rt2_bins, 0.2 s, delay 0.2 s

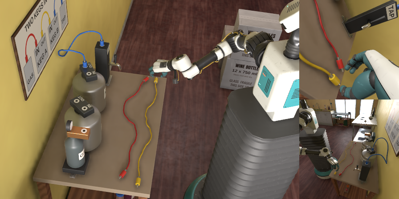R 332 -571 822, -7 -47 -88, 92 -37 12, 37, tips 15 21 124, 24 73 125, 6 73 125, -10 40 66, -21 39 60. Base. Camera 918 954 2163, -25 -68 -69, -96 28 7

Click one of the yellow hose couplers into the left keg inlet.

0 128 126 113 128 127 123 172 128 133 128 128 127 128 128 126 128 128 128 127 128 128 128 128 128 128
